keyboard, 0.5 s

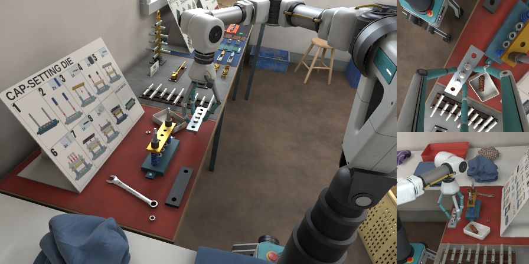R 46 523 779, 0 100 0, -97 0 25, 48, tips 0 -23 198, 26 22 199, -27 22 199. Base. Camera 597, 6 60 80, 100 -9 0

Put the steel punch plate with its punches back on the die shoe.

> a53 r109 s64 x15
